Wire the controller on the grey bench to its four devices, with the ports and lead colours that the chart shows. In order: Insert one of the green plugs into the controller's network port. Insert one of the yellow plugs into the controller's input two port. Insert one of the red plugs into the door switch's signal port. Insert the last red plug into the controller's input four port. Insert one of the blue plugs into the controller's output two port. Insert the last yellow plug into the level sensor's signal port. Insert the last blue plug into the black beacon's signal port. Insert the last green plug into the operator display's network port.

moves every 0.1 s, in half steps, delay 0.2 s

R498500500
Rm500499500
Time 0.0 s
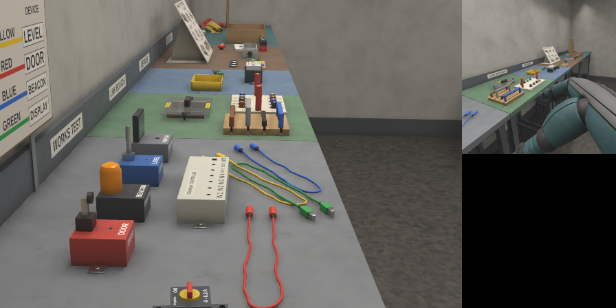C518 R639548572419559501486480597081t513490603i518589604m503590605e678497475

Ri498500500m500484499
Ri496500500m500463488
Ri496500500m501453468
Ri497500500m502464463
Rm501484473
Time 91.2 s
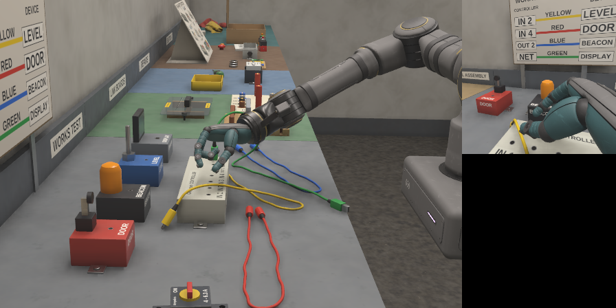C518 R490585509474565428404476513012t516522606i512558605m506537562e595531564

R450496451544536464500
R451498455543536467500t499500500e409358317
R450490459540534473500e426396315
R451486463537532476500e444444352
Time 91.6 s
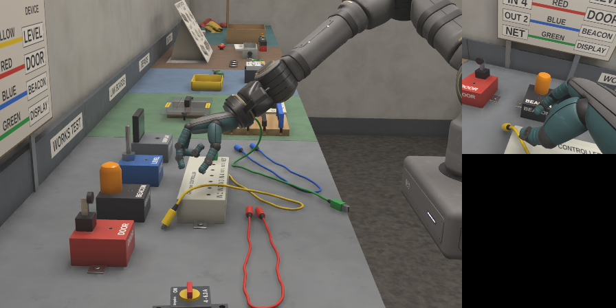C518 R482585502479585452404492528014t514521605i512559604m506537562e579506543

R455486464535530476500t499501500
R467494467529524476500
R480500474519518480500
R489502485511510488500
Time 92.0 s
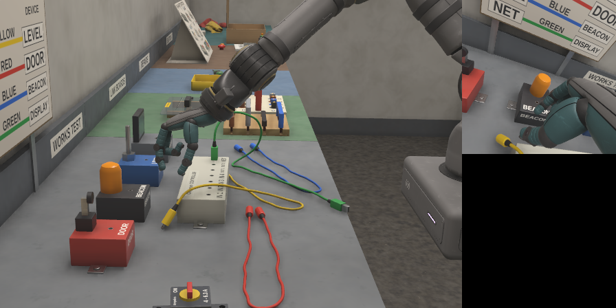C518 R475583497484595473410498544014t513521605i512559604m506537562e570500523

hold
R496500499502502499500
R498500501
hold
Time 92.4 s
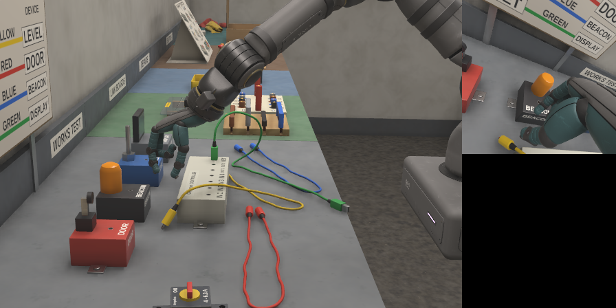C518 R474584495489597479412500548014t513521605i512559604m506537562e567502521

hold
R500504498503504497500
R503510497508512494500
R502522490515524489500
R503534488520534484500
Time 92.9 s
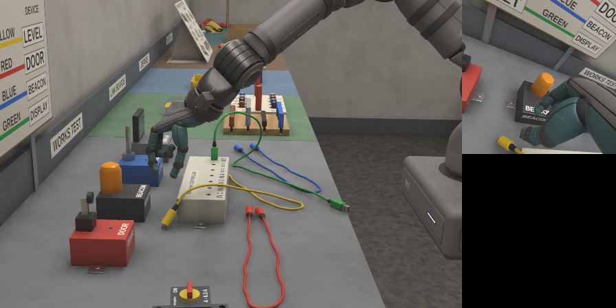C518 R473584495489597480413500549014t513521605i512559604m506537562e566502520

R502544484524542479500
R502548484526544478500
R504548484523538481500
R505544489520530484500
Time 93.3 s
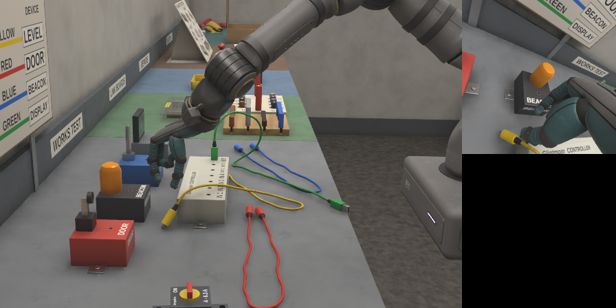C518 R474590493496600492424502565014t513521605i512559604m506537562e559509513

R505540495513520491500
R504538499508512494500
R504536501505506497500
R503532503
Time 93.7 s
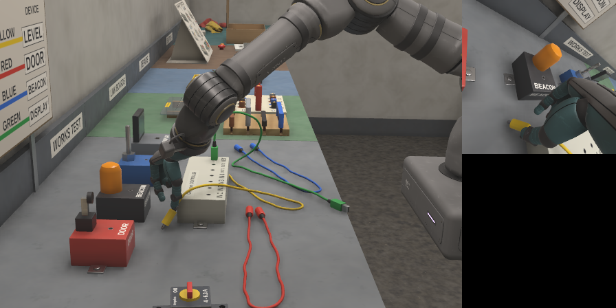C518 R475598492504600503436501577014t513521605i512559604m506537562e553517506

R501520502
hold
hold
hold
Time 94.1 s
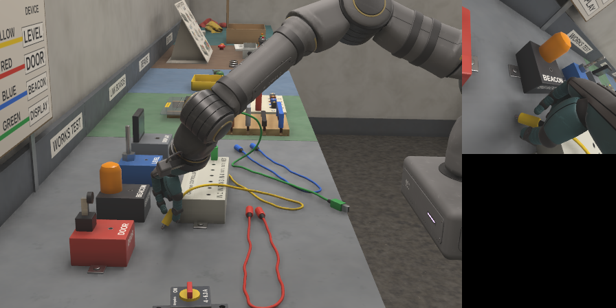C518 R475603492505600505438500578014t513521605i512559604m506537562e552519505

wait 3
R500498502
hold
hold
R500500502498500501500t500507500
hold
Rt500507499
Rt500507499
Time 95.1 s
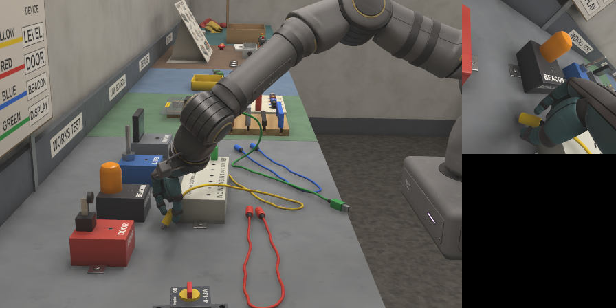C518 R475603492505600504438500578011t513524605i512559604m506537562e552519506

hold
Ri498502500
Rt500503500i498504500
Rt500503500
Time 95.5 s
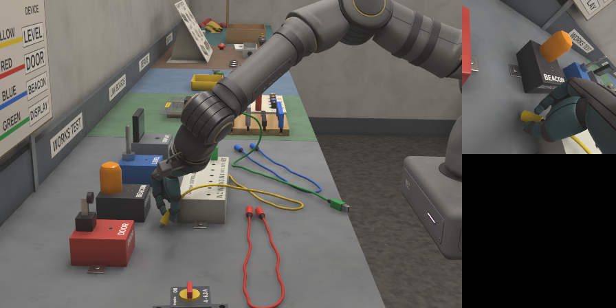C518 R475603492505600504438500578003t513532604i512559604m506537562e552519506

Rt499503500i498503500
R500500502t500502500
Rt500504498i499496499
Rt500501500i499500500
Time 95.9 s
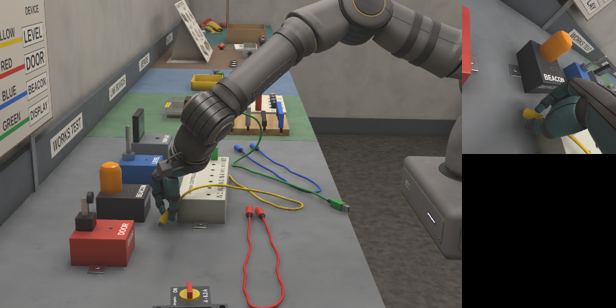C518 R475603492505600504438500578003t513535604i512563605m506537562e552519506

Rt500501501i499497500
Rt500502499i500497499
Rt501511495i501488497m500500498
Rt502518491i502481495m500500497
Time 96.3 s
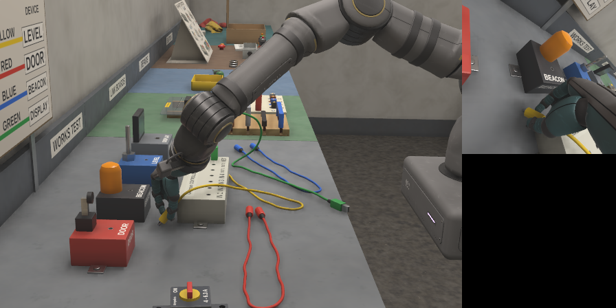C518 R475603492505600504438500578001t513536605i512562605m506537562e552519506

Rt502518492
Ri502483496m500500497
Rt502520490i503479494
Rt502521489i504478493m500500497
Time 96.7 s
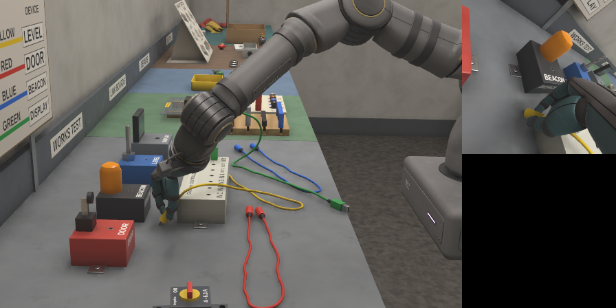C518 R475603492505600504438500578000t513538603i512559604m506537559e552519506

Ri504477493
Rm500500497
hold
hold
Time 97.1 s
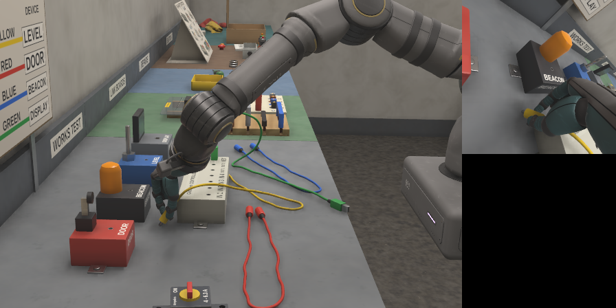C518 R475603492505600504438500578000t514538604i513559605m506537556e552519506

Rm500501498
hold
hold
R500502500
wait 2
R500480500
R500454500500498498500
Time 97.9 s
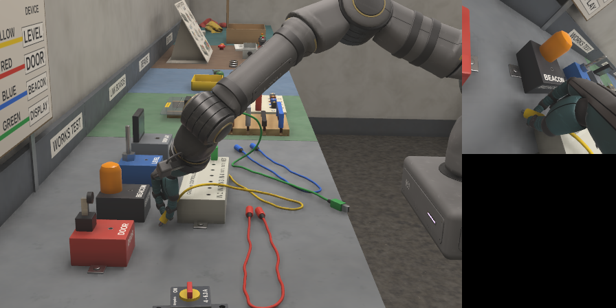C518 R475603492504600504438500578000t514538604i513558605m506538553e552519506

R500414502508486492500
R500386502516470483500
R503370503525456475500
R507370506530450472500
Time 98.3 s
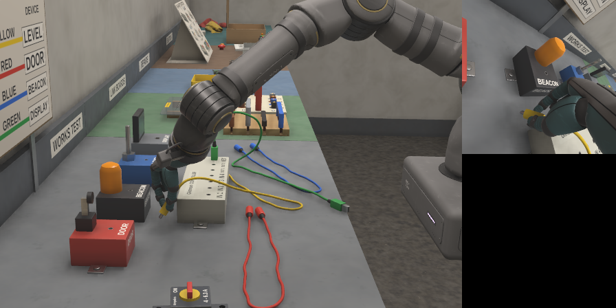C518 R475594492507600506435500576000t513538603i513558605m506538553e554514506

R518378517533448473500
R530390528537448476500
R548420547538448481500
R563456563539448483500
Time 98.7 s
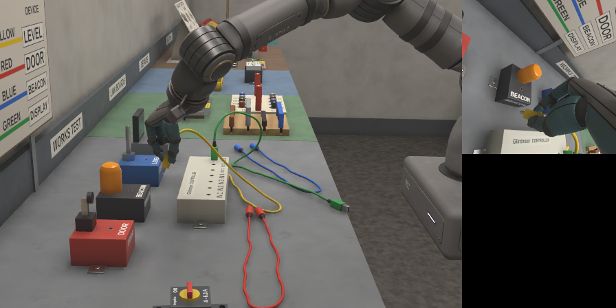C518 R477573494517595526416500554000t512539603i513558605m506538553e560506507

R568512566541448485500
R564560559542448488500
R548600541539452491500t504520490i503477492
R531616524534458494500
